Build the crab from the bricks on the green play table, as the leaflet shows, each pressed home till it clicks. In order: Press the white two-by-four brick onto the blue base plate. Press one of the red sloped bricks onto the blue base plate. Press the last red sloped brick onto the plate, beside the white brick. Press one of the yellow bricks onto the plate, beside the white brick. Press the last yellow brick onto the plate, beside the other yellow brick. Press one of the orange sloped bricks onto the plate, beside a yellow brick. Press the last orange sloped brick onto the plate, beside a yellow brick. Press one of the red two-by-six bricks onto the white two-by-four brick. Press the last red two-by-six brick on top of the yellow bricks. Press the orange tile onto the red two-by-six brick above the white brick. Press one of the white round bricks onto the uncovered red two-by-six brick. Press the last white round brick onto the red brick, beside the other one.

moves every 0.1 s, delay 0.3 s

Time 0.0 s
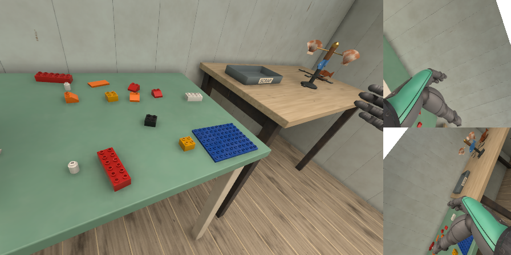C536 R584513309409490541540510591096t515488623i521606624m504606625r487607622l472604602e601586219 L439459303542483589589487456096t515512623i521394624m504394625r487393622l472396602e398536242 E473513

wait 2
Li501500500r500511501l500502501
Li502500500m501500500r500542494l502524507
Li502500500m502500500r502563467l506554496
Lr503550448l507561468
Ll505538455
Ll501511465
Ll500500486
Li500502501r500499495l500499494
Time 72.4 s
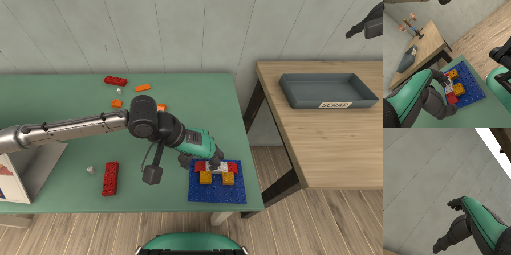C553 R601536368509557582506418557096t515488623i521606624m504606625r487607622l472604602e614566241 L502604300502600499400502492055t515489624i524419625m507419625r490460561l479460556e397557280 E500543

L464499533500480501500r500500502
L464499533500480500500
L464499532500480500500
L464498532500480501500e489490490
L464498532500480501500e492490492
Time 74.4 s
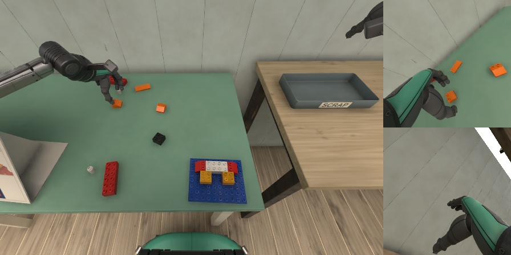C553 R601536368509557582506418557096t515488623i521606624m504606625r487607622l472604602e614566241 L430602368501600500493500400058t515490624i524417625m506417625r490460566l478460559e384547269 E500543

L498510502
L500505500
hold
hold
hold
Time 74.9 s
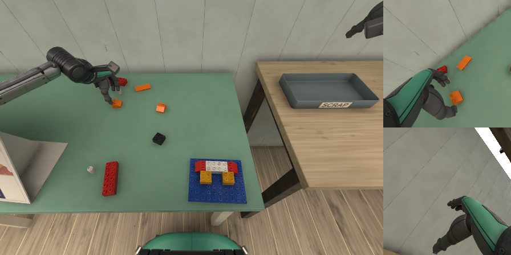C553 R601536368509557582506418557096t515488623i521606624m504606625r487607622l472604602e614566241 L425608372500600500502500400058t515490624i524417625m506417625r490460566l478460559e387550272 E500543

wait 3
L499504500t500494500i500505500m500505500
L498508500500499500500
L498512499i500505500m500505500
L499513499t500496500i500505500m500505500
L499513500t500496500i500505500m500505500
L500512500i500505500m500505500
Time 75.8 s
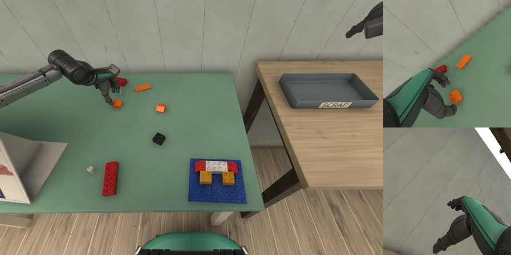C553 R601536368509557582506418557096t515488623i521606624m504606625r487607622l472604602e614566241 L424610372500600500503500400050t515486624i524421625m506421625r490460566l478460559e387551272 E500543

L500508500t500497500i500505500m500505500
L501505500t500496500i500505500m500505500
Li500505500m500505500
Lt500496500i500505500m500505500
Lt500497500i500505500m500505500
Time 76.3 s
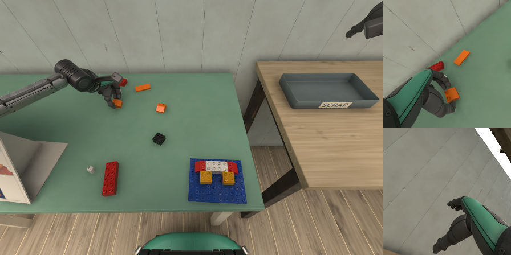C553 R601536368509557582506418557096t515488623i521606624m504606625r487607622l472604602e614566241 L424616372500600500503500400038t515481624i524428625m506428625r490460566l478460559e388553272 E500543

Lt500501500i500506500m500505500
Lt500495499i500503499m500502499
Lt501483497i499506498m500505498r500500497l501500498
L499499500t503472493i498509497m500509496
L500494500t503473492i498512496m500511495r500500497l501500497
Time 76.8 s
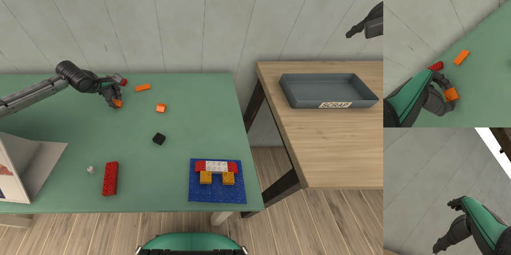C553 R601536368509557582506418557096t515488623i521606624m504606625r487607622l472604602e614566241 L424616372500600500503500400029t515479624i524435626m506435626r490460566l478460559e388553272 E500543

L501488499t503472491i498515495m499514494r500500497
L504478497500502500500r500500497l500500498
L509471493500504500500r500500497l500500498
L521473482500510500500r500500497l500500498e490487493
L533481472500515500500
